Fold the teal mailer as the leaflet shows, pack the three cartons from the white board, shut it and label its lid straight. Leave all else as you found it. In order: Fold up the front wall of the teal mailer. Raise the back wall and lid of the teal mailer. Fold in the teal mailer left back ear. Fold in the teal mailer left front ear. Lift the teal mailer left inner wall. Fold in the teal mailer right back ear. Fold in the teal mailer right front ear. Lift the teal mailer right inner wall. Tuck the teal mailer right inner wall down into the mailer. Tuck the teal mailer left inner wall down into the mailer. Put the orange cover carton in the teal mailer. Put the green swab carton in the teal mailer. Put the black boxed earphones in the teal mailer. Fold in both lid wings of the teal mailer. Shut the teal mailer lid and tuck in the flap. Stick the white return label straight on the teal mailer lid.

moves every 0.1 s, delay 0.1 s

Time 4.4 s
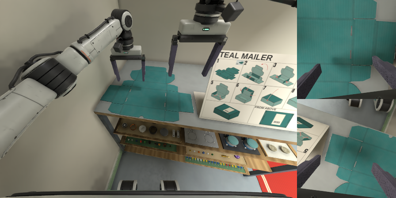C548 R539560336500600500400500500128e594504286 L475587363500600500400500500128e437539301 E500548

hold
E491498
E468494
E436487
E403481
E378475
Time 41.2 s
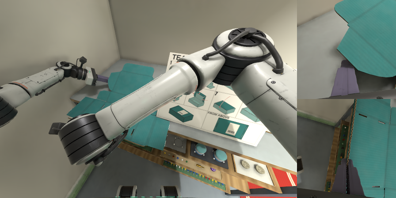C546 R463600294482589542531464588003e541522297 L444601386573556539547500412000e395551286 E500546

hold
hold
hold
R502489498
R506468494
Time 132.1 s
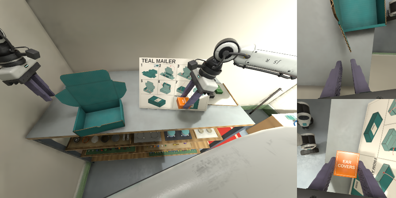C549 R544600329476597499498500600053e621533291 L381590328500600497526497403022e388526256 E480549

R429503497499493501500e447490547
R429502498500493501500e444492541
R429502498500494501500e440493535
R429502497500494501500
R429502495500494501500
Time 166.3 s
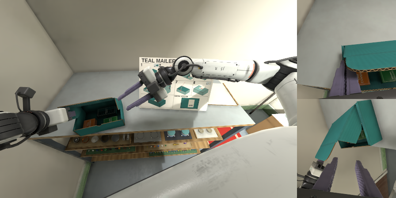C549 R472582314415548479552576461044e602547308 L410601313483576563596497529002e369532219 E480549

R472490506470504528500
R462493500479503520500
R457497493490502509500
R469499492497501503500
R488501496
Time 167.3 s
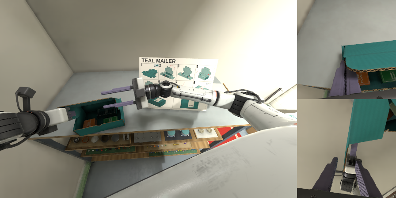C549 R453577314403500475519566427044e589574306 L410601313483576563596497529002e369532219 E480549

R499501500500500499460
R499500500500500499460
L500500500
R500500501500500500465 L501499498500500499500
L502498492499500499500
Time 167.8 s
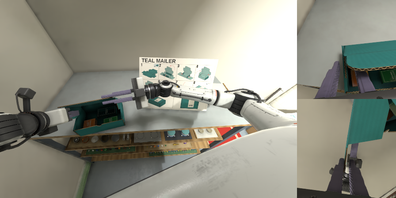C549 R453577314403501475519566427004e589573306 L410601312483575564596497529040e369532219 E480549

R500501500 L506493477492501499500e499489492
L508488465487501498500e499484488
L496490471490501498500
L479495484
R500501500 L460497497500506501500
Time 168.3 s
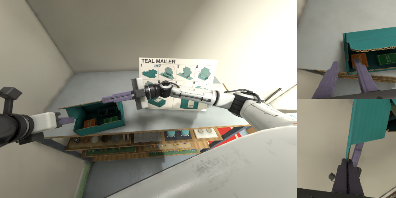C549 R453578314403501475519566427002e588574306 L409597300486584553596498528040e368529212 E480549

L449498507502514502500
L460500521503523503500
L477501534504531505500
L487501539505532506500
L489501536505530505500
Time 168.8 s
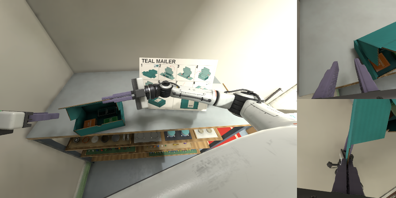C549 R453578314403501475519566427002e589574306 L390597310504581559599503490040e368532198 E480549

L490501534505529505500
L494502536505529505500
L499505537505530506500e503513541
L504507537506532506500e508520547
L509510536506533505500
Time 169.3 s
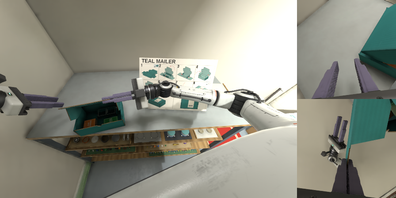C549 R453578314403501475519566427002e589573306 L387599330530577556578514439040e368535215 E480549

L513510537506531505500
L517512532505527505500
L519512527504522504500
L519512525504520504500
L531515521503515503500
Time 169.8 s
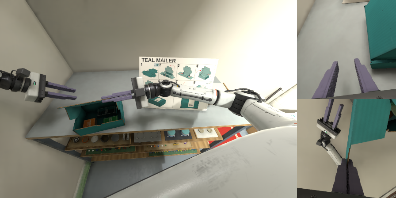C549 R453577314403501475520566427002e589573307 L395603346550575542539524411040e380543245 E480549

L549520515501507502500
L559523511
L563523509
L546517506
L519507502
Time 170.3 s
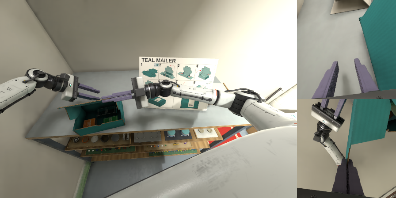C549 R453577314403501475520566427002e589573307 L426614355554576536524527407040e389548256 E480549

R500501501500500500500
L499500500
hold
L501500497
L502500492
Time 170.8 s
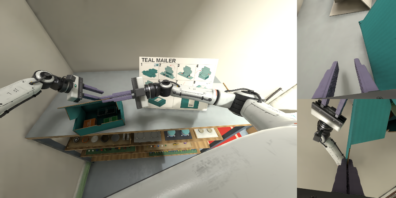C549 R453577314403501474520566427002e589573307 L428615355554576537525527407040e390549256 E480549

L502500489
L502500490
R501504498507500502500 L501500494
R502509494518500505500 L501500497
R503515491529500508500
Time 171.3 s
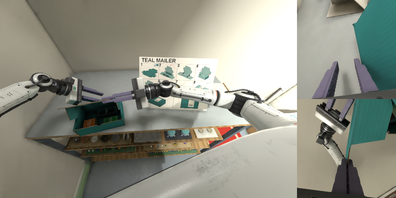C549 R453578313403501474518572433002e589574306 L429615350554576537525528407039e386548252 E480549

R503520489540500511500
R503524490546500512500
R502527491548500513500
R501529494549501513500
R500529497550501513500
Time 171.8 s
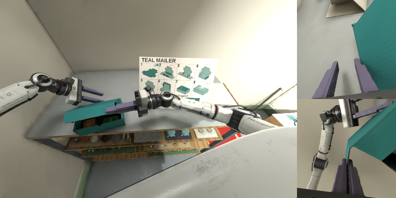C549 R455590307404500474498600504002e589586296 L429615350554576537525527407040e386548252 E480549

R499527502549501512500
R498525504548501512500
R498522505545501511500
R498518506539501509500
R499508503516501503500 L500501500501500500500
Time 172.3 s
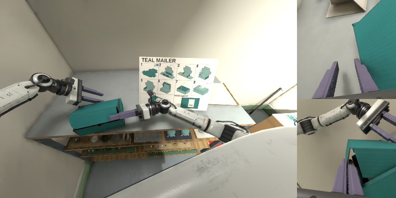C549 R455602308404499474479564574002e583598285 L429615350554576537525527407040e386548252 E480549

R501494497484500494500
R501484494463500489500
R501478495455500487500 L500500500
R501475498454500487500
R500474502455500488500
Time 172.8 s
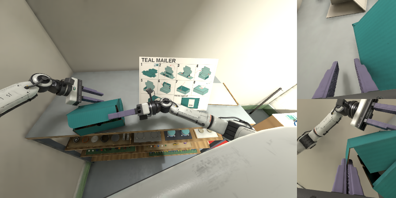C549 R455596306403500474488589543002e586595288 L429615350554576537525528407040e385549252 E480549

R499477505462500490500
R498482507471500492500
R499489505482500495500
hold
R500500501498500499500
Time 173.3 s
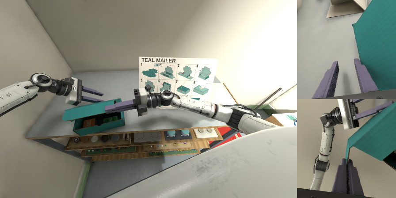C549 R454586308403500474502600491002e589585297 L429615350554576537525528407039e385548252 E480549

hold
hold
R500501501500500500516
hold
hold
hold
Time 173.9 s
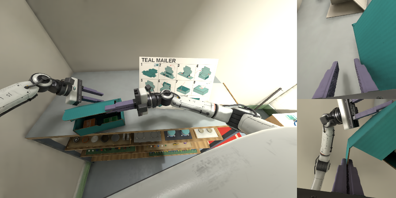C549 R454586308403500474502599490003e589585297 L429615350554576537525528407039e385548252 E480549

hold
R501499500
R503499500
R510500502
R519500505
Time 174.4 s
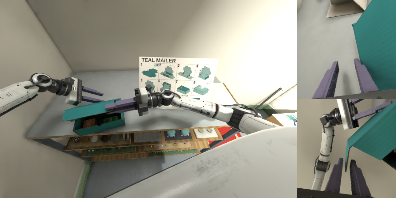C549 R456586309403500474503599490018e590585297 L429615350554576537525528407039e385548252 E480549

R526500507
R529500508
R521500505e514490494
R509499502e506493498
Re501499499
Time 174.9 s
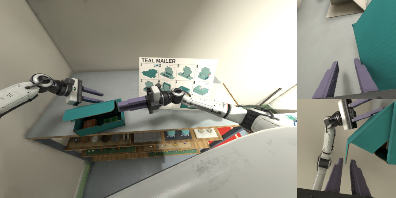C549 R467587312403500474503599490018e598582293 L429616350554576537525528407040e385549252 E480549

hold
L499501500500500500500
R492491502505499495500
R482477504512497488500e491470531
R470476502512498488500e481469536
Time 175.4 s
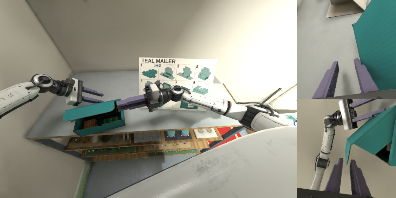C549 R465584313404507473508600495018e598580295 L429616350554576537525528407040e386549252 E480549

R459489494506499493500e470485528
R452499488 L500501500
R449502487
R461507488505501501500
R482513491513501504500
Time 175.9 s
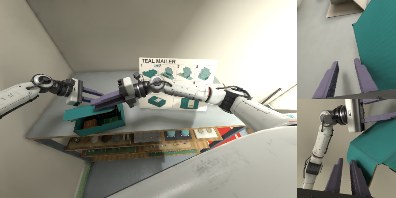C549 R444580309406518472517598504018e581573310 L429616350554576537525528407039e386549252 E480549

R498520492524501507500
R503526489536500510500
R503528490544500511500
R502527495547500512500
R501525500547500512500
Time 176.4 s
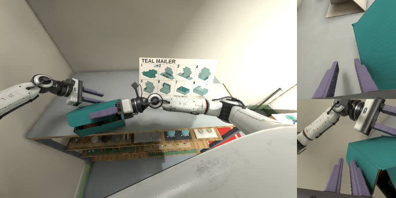C549 R440591303403516482503584555017e580582305 L429617350554576537525528407040e386549252 E480549

R499523504544500512500e494545455
R498522507541500511500e486547446
R499521507536501510500e484536453
R499518506530501508500e486523466
R500516504520501505500
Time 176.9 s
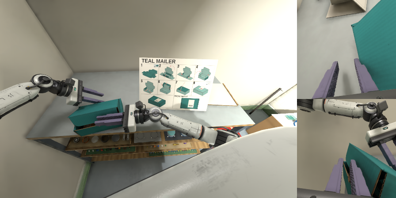C549 R440603304401503490490511599017e576603281 L429616350554576537525528407039e386549252 E480549

R500514502512501503500
R500512501507501502500
R501510501504501501500
R501508501
R500507501
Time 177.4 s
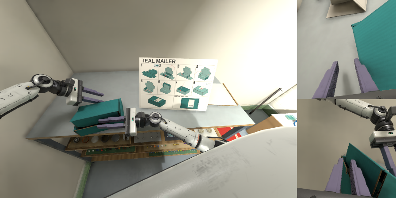C549 R440609304400500491491491599017e573608272 L429616350554576537525528407039e386549252 E480549

hold
R500501502
hold
hold
R500499501499500500483
R501496500
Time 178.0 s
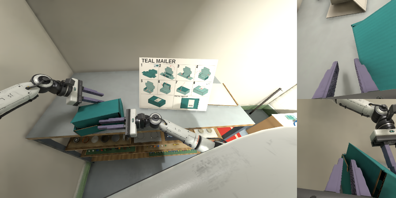C549 R440610303400500491491491599017e572608271 L429616350554576537525528407039e386549252 E480549

R501484500
R499471501499499499500 L498498500
R495467504497494495500 L489485502500499499500
R492471510496489491500 L477469503500498497500
R491483518496489490500 L472466494499496492500
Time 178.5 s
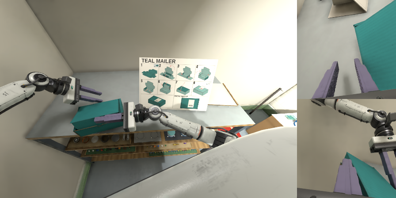C549 R439598304401505485485494599000e575604280 L425612350554575538526527407040e385548251 E480549

R491497522496491491500 L472469483499493487500
R494513513498495495500 L476472473499492484500
R499525502 L483474467499491482500
R502528496500500500500 L495478463498491481500e479502452
R501525497 L505482460498492481500e482500450
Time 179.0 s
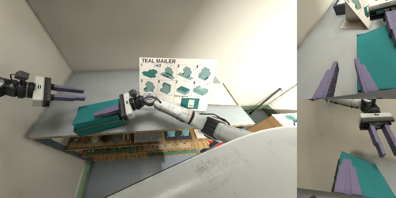C549 R437603310405514473473500596000e567597293 L413596338567559545546516412040e375547235 E480549

R501519499 L512486458498492482500
R500514499 L514487461499493484500
R500510499 L509492476499496490500
R500507500 L503498493
R500505501
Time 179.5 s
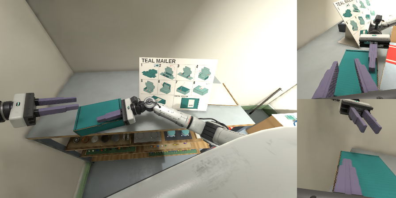C549 R437610310405514474474500596000e566600289 L418589320573542553558500419040e368547211 E480549

hold
hold
hold
R511474501500501498540 L500500500
R523449502500502496540
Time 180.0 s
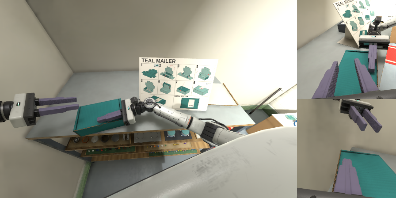C549 R437610309405515474474501596000e566600289 L418589320574542552558500418040e368547211 E480549

R535442502500502494540
R543448503499503493540
R547452507499503492522
R549454512499503492500
R550460520499503492500
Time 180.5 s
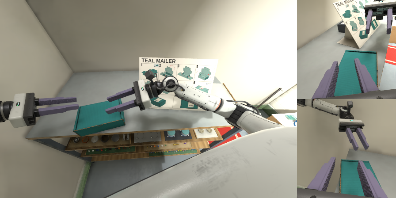C549 R459581313406527480480504598055e588583299 L418589320574542552558500418040e368547211 E480549

R551465527499503492500
R551467532499503492500
R551468533499503493500
R552469533499502493500
R552469534499503492500
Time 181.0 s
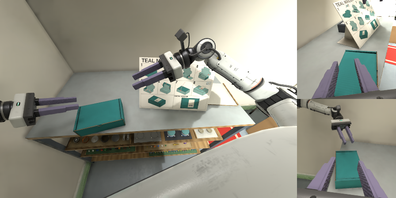C549 R487563328410541486488508599055e606564300 L418589320574542552558500418040e368547211 E480549

R552469534499503492500
R552471535499503492500
R551479539499503492500
R550489543499503491500
R549499547499503491500
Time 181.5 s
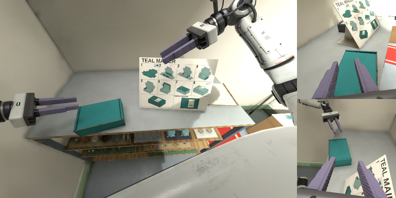C549 R516549349417554491496511599055e610552301 L418589320574542552558500418040e368547211 E480549

R547506549500504492500
R546509550500504492500
R543508546500503492500
R526505528500502495500
R508503509
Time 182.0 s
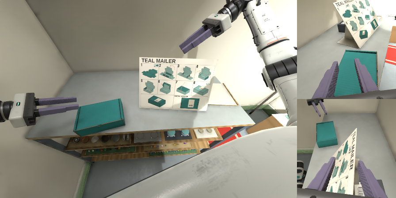C549 R540551373425565495504512599055e600543310 L418589320574542552558500418040e368547210 E480549

R501501501
R500500500500500499500
hold
hold
hold
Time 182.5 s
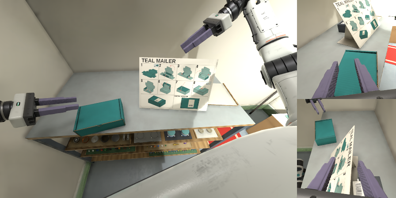C549 R541552374426567495505512599055e599541311 L418589320574542552558500418040e368547211 E480549

hold
B504500500
B514500500
B523500500
B523500501
R500501501 B513500501
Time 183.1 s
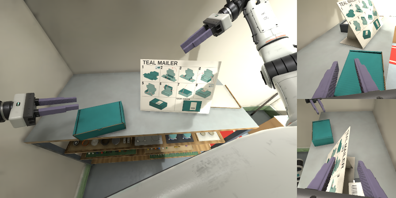C549 R541552374426567495505512599055e599542311 L418589320574542553558500418040e368547211 E480549

hold
hold
hold
L500501501
hold
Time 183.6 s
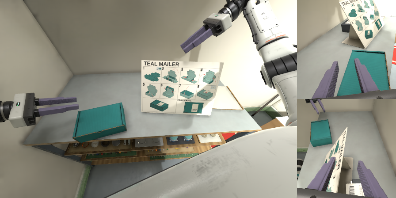C549 R541552374426567495505512599055e599541311 L418589320574542552558500418040e368547211 E480549

hold
hold
Re504495498
Re507491496
Re508488496
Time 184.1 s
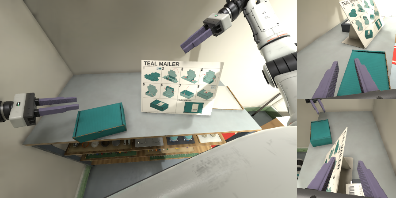C549 R541552374426567495504512599055e599540311 L418589320574542552558500418040e368547211 E480549

Re508487496
Re507487495 Le500500500
Re506487495
Re505487496
Re504489496
